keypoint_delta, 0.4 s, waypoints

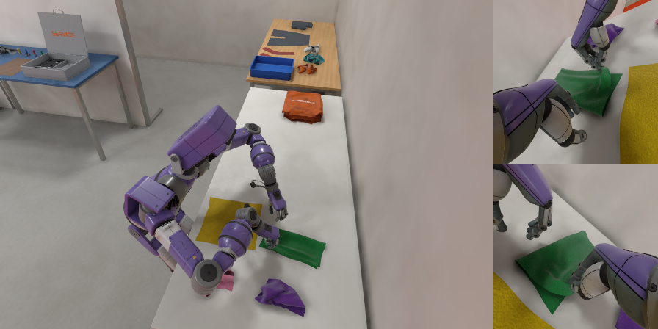R 120 1107 745, 0 100 0, 100 0 -2, 0, tips 15 48 122, 22 54 126, 4 47 123, -12 47 122. L 156 1103 894, 0 100 1, -55 -1 84, 31, tips 15 -24 124, 21 -70 125, 4 -70 125, -12 -71 122. Base. Camera 1956, 1 66 75, 100 -2 0

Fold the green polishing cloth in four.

R503479527501501499501501499t505525486i498477489m501495497r500500500 L499500501500501502504500494t500501500i500499500m500499500r500500500 B500500500
